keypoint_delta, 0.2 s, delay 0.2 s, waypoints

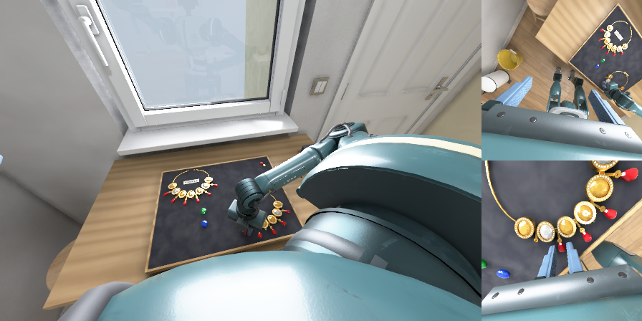R 18 563 237, -2 100 -4, 90 0 -43, 20. L -344 127 100, 0 100 0, 77 0 64, 110. Base. Head -39 44. Camera 1403, 0 69 72, 100 0 0

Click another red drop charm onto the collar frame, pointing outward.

R512496523481495460481495460 L500500500 B500500500 E501500
